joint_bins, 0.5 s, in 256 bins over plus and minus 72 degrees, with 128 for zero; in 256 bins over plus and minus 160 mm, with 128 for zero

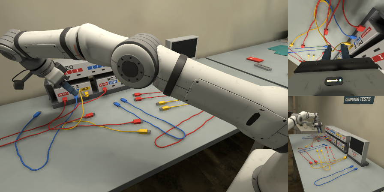R joints -28 63 30 -26 97 111, 732 246 118, 6 -47 -88, 99 11 1, 30. Torso joints 404. Camera 141 381 412, 65 -55 -53, -67 -74 -5

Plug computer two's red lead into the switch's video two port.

128 129 137 137 129 158 69 128
